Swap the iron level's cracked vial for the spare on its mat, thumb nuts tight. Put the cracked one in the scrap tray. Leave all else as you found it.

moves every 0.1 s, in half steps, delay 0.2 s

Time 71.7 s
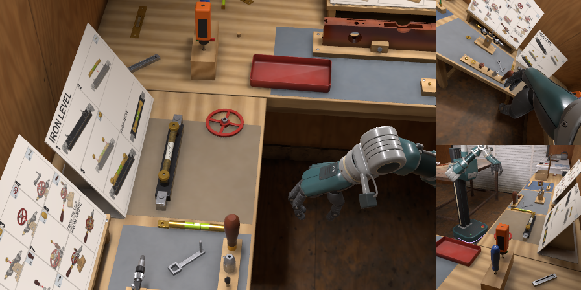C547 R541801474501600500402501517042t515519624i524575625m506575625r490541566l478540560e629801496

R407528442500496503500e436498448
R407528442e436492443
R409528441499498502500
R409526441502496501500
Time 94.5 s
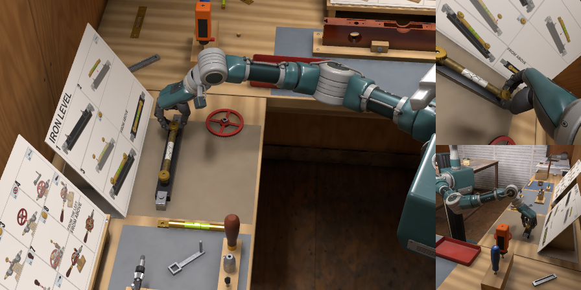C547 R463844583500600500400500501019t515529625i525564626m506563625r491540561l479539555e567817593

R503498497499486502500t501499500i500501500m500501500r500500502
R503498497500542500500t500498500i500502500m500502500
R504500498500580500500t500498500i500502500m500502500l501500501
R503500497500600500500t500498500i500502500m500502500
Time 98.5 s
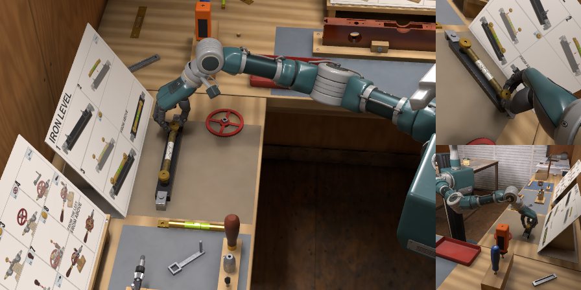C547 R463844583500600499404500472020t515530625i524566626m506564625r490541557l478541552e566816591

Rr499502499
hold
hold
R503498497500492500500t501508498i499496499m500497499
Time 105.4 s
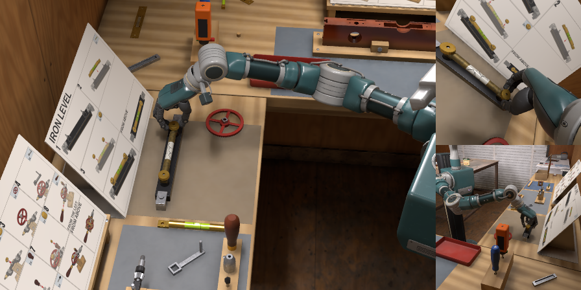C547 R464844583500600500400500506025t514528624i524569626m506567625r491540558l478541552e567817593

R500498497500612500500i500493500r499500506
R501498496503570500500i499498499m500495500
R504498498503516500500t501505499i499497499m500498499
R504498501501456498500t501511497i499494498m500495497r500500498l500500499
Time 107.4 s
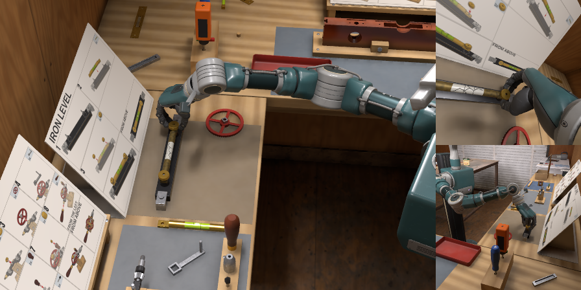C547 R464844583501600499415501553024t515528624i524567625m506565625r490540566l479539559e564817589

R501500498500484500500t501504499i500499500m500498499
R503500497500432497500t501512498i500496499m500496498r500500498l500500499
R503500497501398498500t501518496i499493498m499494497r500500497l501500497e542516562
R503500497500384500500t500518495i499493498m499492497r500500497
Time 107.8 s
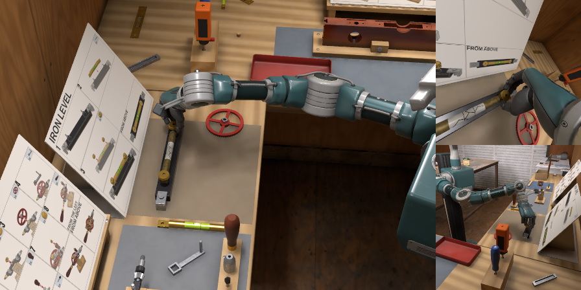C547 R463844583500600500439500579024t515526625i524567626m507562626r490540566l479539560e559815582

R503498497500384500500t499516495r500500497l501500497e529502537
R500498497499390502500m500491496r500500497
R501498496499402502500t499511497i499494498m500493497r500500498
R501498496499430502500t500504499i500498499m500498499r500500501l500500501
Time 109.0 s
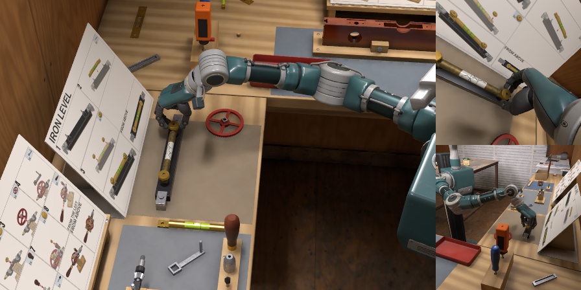C547 R464844583501600500403501525027t516526624i524571625m505567626r490540563l479539557e567817592

R501498496502570501500t501500499i500496500
R500498497503516500500i500496500
R500500500501456498500t503504499i499500500m500499499
R503500500501414498500t502512498i499499500m499496499r500501499l500500499
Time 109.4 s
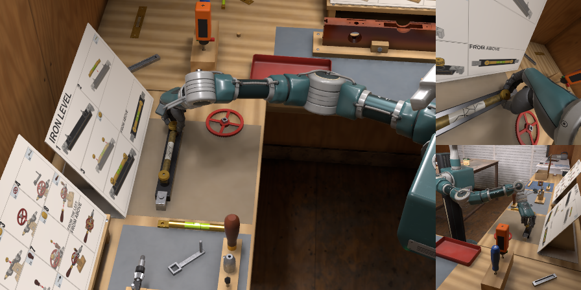C547 R464844583499600500442500581023t512528625i524567625m507566626r490540566l479539560e559814581

R503498500500388500500t502516497i499497499m499494498r500500497l500500497
R503498500500382500500t500516496i500494498m500494498l501500497e535506548
R500498500500386500500t499516495i499493497m500493497r500500497
R501498498500394500500t498516495i499492498r500500497l501501498
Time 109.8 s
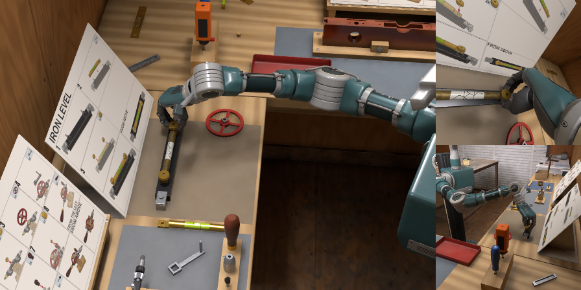C547 R464844583501600500411501546021t516530624i523567626m506565625r490540564l479539558e564817590

R500498497499420502500r500500497l500500498
R500498497497458503500t498515495r500500497l500500498
R501498496499486502500r500500497l500500498
hold
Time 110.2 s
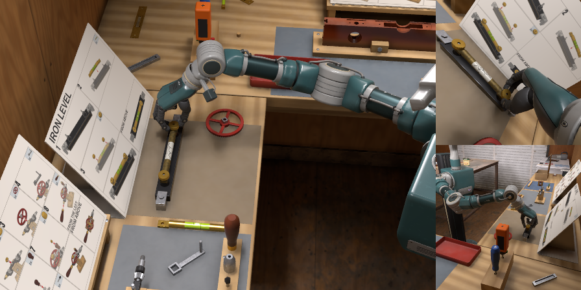C547 R464844583501600500403501477020t515531624i524567625m506565625r490540561l479540555e566816592

Rr500501498l500501498
Rt499512497i500495499m500495499
R501498498500492500500t500504499i500498499m500498499r500500501l500500501
Rt500499500i500501500m500501500
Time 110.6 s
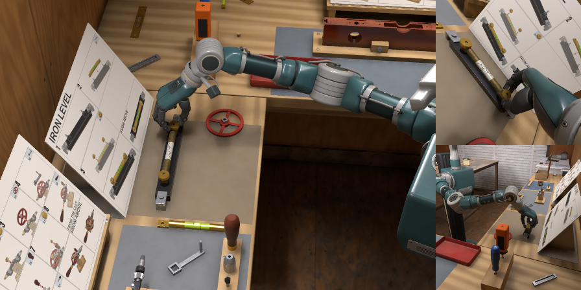C547 R464844583500600500404500471020t514531624i524566625m506565625r491540558l479540553e566816591

R501500498500526500500t500499500i500501500
R503498497500568500500t500499500i500502500m500502500
R503498497502594501500t500498500i500503500m500503500
R501498496502604501500t500497500i500504500m500504500
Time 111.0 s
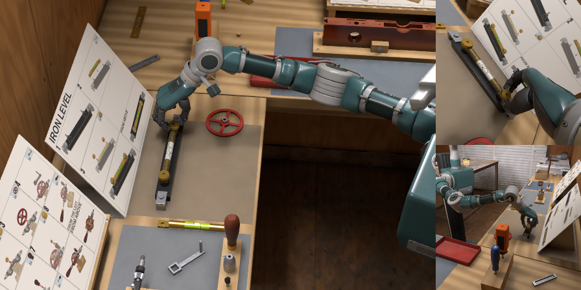C547 R463844583501600500403500474024t514528625i524567625m506566625r491540559l479540554e566816591

R500500494500612500500t501504500i500496500m500497500r499500507l500499506
R500498494500618500500t501506500
R500498497500614500500m500495500
R501498496500576500500t502501499i500499500m500495500
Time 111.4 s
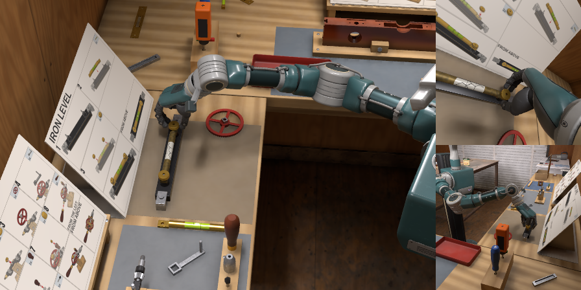C547 R464844583500600500409500542027t514527625i524570625m506569625r490540561l479540555e565816591

R501498498501524498500m500495500
R503500500501460498500t502505499i499499500m500499500
R501500498501416498500t502512498i499496499m500498498r500500499l501500499
R504500498500390500500t502518496i499493498m500495497r500500497l501500497e546522563
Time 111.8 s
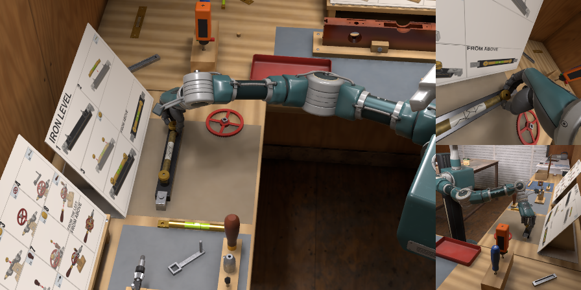C547 R463844583500600500442500582023t513527625i524566626m506564626r490540566l478539560e559813581

R501500498500382500500t500519495i499491498m500493497e537506550
R501498498500386500500r500500497l501500497
R500498497499394502500t499516495i499490497r500500497
R501500496499412502500t500509497i499494498m500496498r500500499l500500499
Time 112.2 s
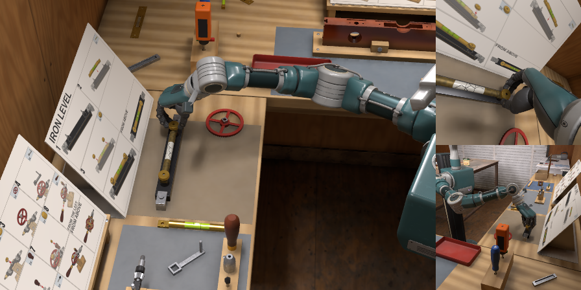C547 R464844583501600500404501528020t515531625i524566626m506564625r490540563l479539557e566816592

R501500496499442502500t500501500i500499500m500499500r500500501l500500501
R501498496500488500500t501499500i500501500m500501500r500500502
R503498497500542500500t501499500i500502500m500501500
R503500497500580500500t501499500i500503500m500502500
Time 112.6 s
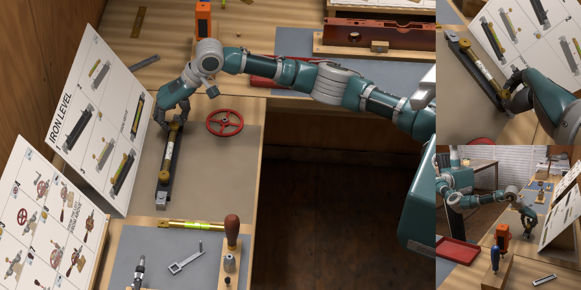C547 R463844583500600500405500470021t514530625i524567626m506564625r490540562l479539556e565816591

R503500497499600502500t501498500i500503500m500503500
R501498496500608500500t500494500i500503500m500505500r500500501l500500501
R500498494500614500500t500502500i499494500m500499500r500500503l500500503
R498496496500620500500t500502500i499494500m500499500
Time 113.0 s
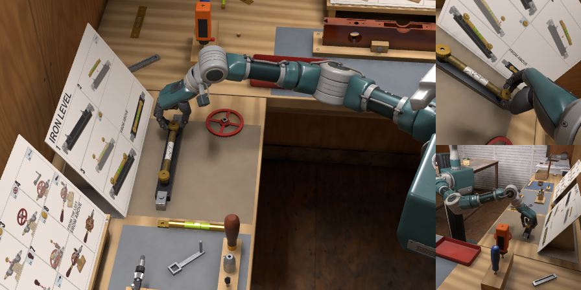C547 R464844583501600500401501513026t515527625i524570626m506567625r490540563l479539557e567817593

R500498497502600501500i500494500m500499500
R503496497503556500500t500503499i500498499m500499499
R504498498501498498500t501509498i500496499m500496499r500501499l500500499
R503498500501442498500t501513496i499494498m500494498r500500497l501500497
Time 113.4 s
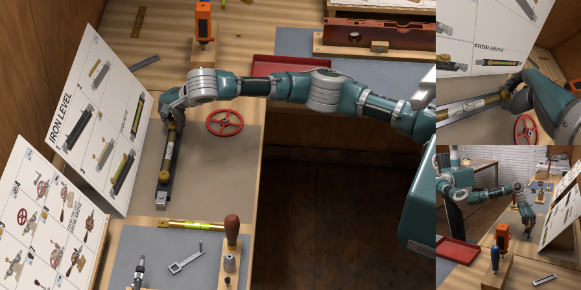C547 R463844583500600499437500578025t515527625i524565626m506568625r490540566l479539560e560814583

R503498500500404500500t501510497m500496499e542518562
R503498500500384500500t500511497r500500497l501501497
R503498500500382500500t500513497i499493498m500496499r500500497e533506541
R501498498502388501500t499514496i498491498m500495498r500500497l500500498
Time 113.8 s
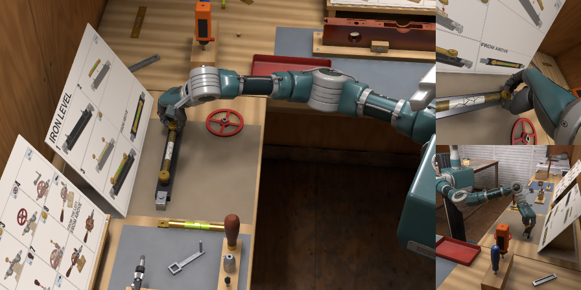C547 R463844582501600500419501558021t516529624i524565625m506565625r490540563l479539557e563816588

R501498498500398503500t499512497i498492498r500500498l500500498
R501498498499424502500t500505499i499497499m500498499r500501500l501500500
R501498498499456502500t500499500i501500500m500501500r500500502l500500501
R501498498500510500500t500499500i501501500
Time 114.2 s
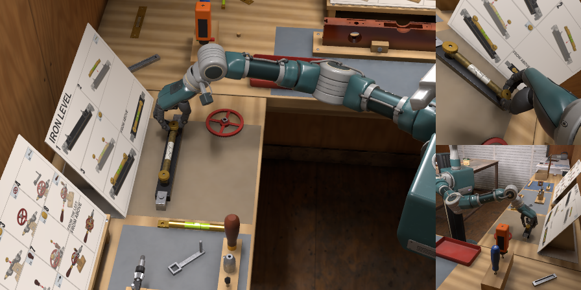C547 R464844583501600501401501486020t516530624i524565626m506565625r490540560l479540555e567816593

R501498498500560500500t499498500i500502500m500502500l500500501
R503498497500590500500t500498500i500502500m500502500
R501498496500602500500t500497500i499503500m500503500
R500498494500608500500t499503500i499496500m500499501r500500504l500499504
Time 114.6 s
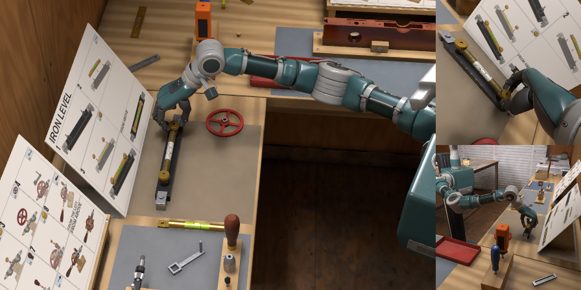C547 R464844583501600500401501486024t516528624i525568626m506567625r490540562l479540556e567816593

R500498494500616500500t499505500i499493500m500496501
R501500496500618500500t499505500
R501498496502584501500t500500499i500498500m500494500
Ri500499499m500494500
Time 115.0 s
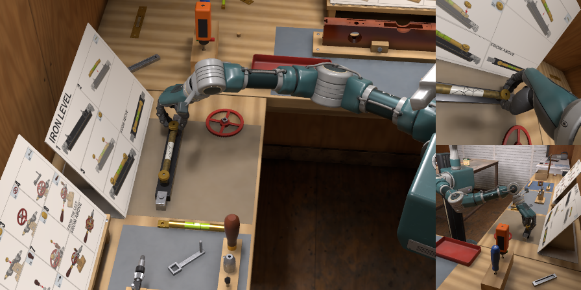C547 R464844583501600499417501556023t515528625i524566626m506567626r490540565l479539559e564815589

R501500498501474498500t502505499i499495499m500498499
R503500497500424497500t503513498i499493498m500497498r500501498l500500498
R503500497500392500500t502516497i499492498m500496497r500500497l501500497e545520564
R503500497500382500500t501515496i499491497m500495497r500500497
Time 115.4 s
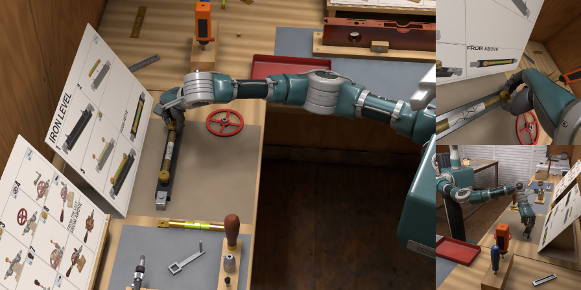C547 R463844583500600500437500578022t514527624i524564626m506563626r490540566l479539560e560813583

R501498496500384500500t501516496i499489497m500494498r500500497l501501497e528502532
R501500496500392500500t500516495i498487496m500493497r500500497
R501498496499410502500t501516495r500500497l500500498
R502500494499446502500r500500497l500500498
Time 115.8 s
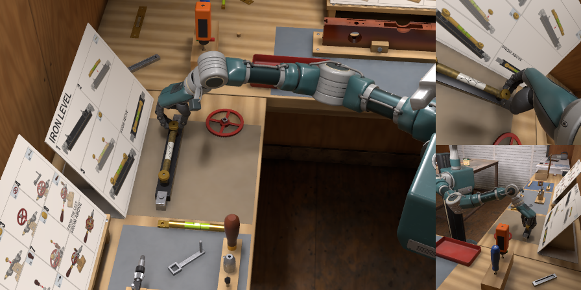C547 R464844583501600501401501513020t514530624i524565626m506564625r490540563l479539556e567816593

Rm499492497l500500498
Ri498488497r500501497l500501498
hold
Rt503514496i498489497m500493497
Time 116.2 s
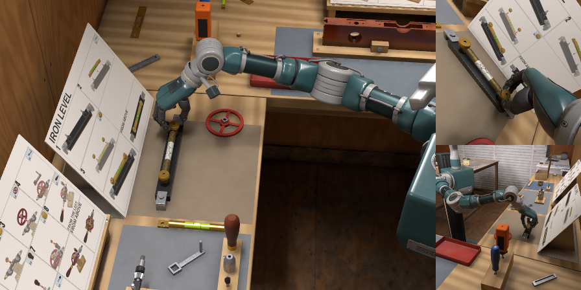C547 R463844583500600500404500472019t513530624i524565626m506564625r491540559l479540554e566815592

R504498495498494499500t501506499i499495499m500497499r500500501
R504498495498488499500t500499500i500500499m501500500r500499501l500499501
R504500495500514500500t500499500i500501500m500501500
R504500495500556500500t500498500i500501500m500501500
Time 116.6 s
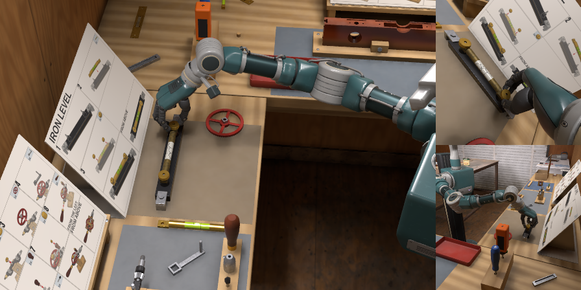C547 R463844583500600500404500471020t513530624i524565626m506564625r491541557l479540552e566815592

R503500497500588500500t500498500i500502500m500502500
R500498497500604500500t500496500i500504500m500503500
R500498497500610500500t502503500i499496499m500499499r499500508l500500506
R500498494500616500500t502507500i499496499
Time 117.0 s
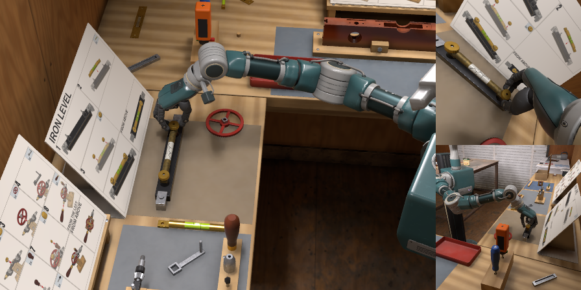C547 R464844583500600500400500500025t513527625i525568626m506567626r491540558l478539553e568816594

R501500496500618500500t502506500i499497499m500499500
R501498496500588500500t502503499i500497499m500499500
Rt503509497i499494499m500497499r500501498l501500499
R502498501501478498500t503515495i499491498m500494497r500500497l501500497
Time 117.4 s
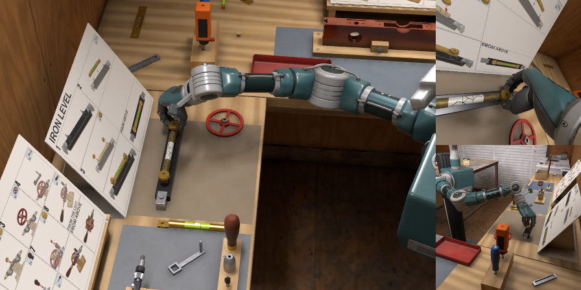C547 R464844583500600499429500571023t513528625i524566626m506566625r490540566l478539559e561814586

R503498500501428498500t503516495m500494498
R503498500501396498500t502516495r500500497l501500498
R501498498500382500500i499492498r500500497l501501498e541512553
R501498498500384500500i498491497l501501498
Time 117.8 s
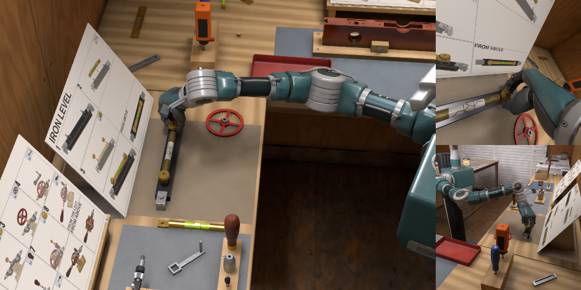C547 R464844583500600500427500568020t515530624i524565625m506564624r490540563l479539557e562814586

R501498498499392502500r500500497l500500498
R500498497499404502500t500510497i499493498m500496498r500500498l500500499
R501498496500432503500t500503500i500498500m500499500r500500501l500500501
R501498496500470503500t500499500i501500500m500501500
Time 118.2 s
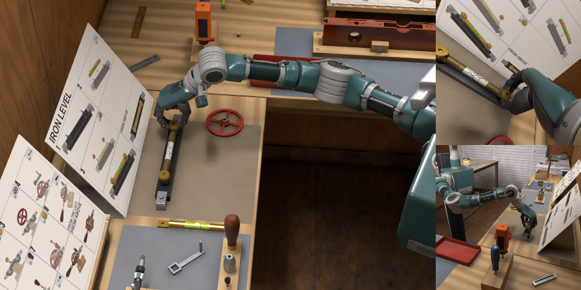C547 R464844583501600500400501498020t515530624i524566625m506564625r490540560l479540554e567816593

R504498495500526500500t500499500i500501500m500502500
R503498497498570499500t500499500i500502500m500502500e506520505
R503498497500596500500t500498500i500503500m500502500
R501500498500608500500t500497500i500503500m500503500
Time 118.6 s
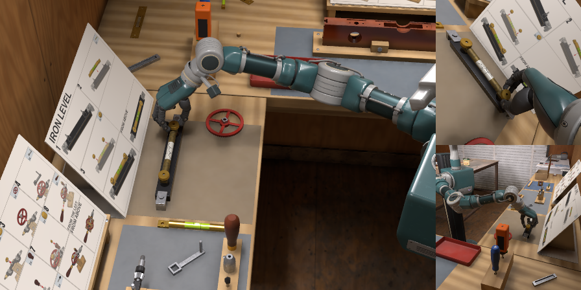C547 R463844583500600500403500476023t515528624i525567626m506566625r490540561l479540555e566816592

R500500497500616500500t500505500i499494500m500496500r500500505l500499505
R498498496500622500500t500505500i499494500m500496501
R500498494502608501500t500505500i499493499m500496500
R501498496503566500500t501500500i500499500m500495500
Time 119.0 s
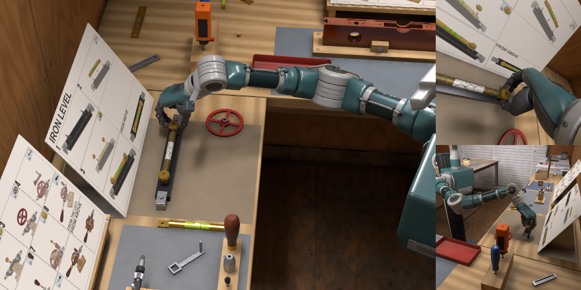C547 R464844583501600499411501545026t515527624i524568626m506568625r490540563l479540556e565817590

R503498497501510498500t503504499i500497499m500499499
R501498498501452498500t503510498i499495499m500496499r500500499l500500499
R501498498500410500500t503516496i499492498m500494498r500500497l501500497e537518558
R503498497500386500500t502518494i498490497m500493497
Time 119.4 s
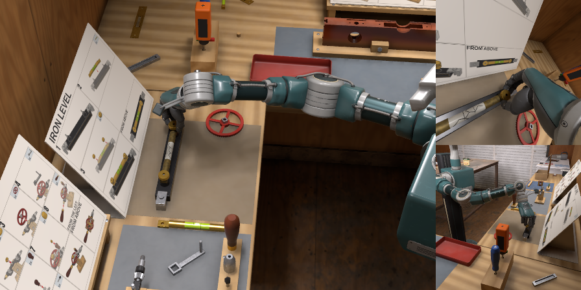C547 R464844583500600500441500581022t513527625i524565626m506564626r490540566l478539560e559815581

R503498497500382500500r500500497l501501497e535506545
R501498496500388500500t501517495i498489497m500493497r500500497l501500497
R501498496499396502500t501515496l500500498
R502498494499418502500t500507499i500494499m500497499r500500499l501500500
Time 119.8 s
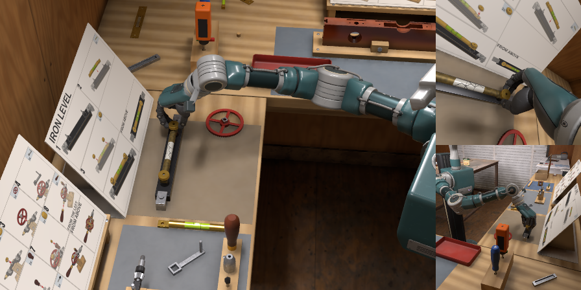C547 R464844583501600500403501524019t515530624i524565626m506563625r490540563l479539557e566818592

R502498494499448502500t501500500i500501500m499500500r500500502l500500502
R502498494500500500500t500499500m500501500
R504498495500554500500t500499500i500502500m500501500
R504498495500590500500t500499500i500502500m500502500
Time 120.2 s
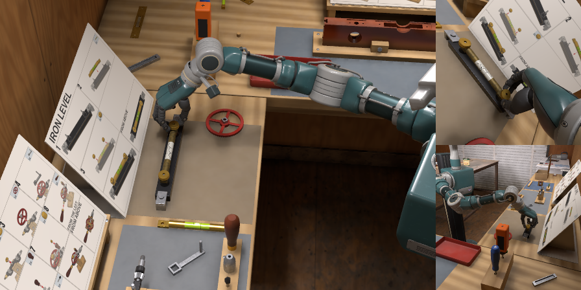C547 R463844583500600500405500469021t514529625i524566626m506564625r490540562l479540556e565816591

R503498497500606500500t501497500i500503500m500503500
R500500497500614500500t501504499i500494499m500499499r500500503l500500503
R498500496500620500500t501506500i500492499m500499500
R500500494500620500500i500492499m500499500
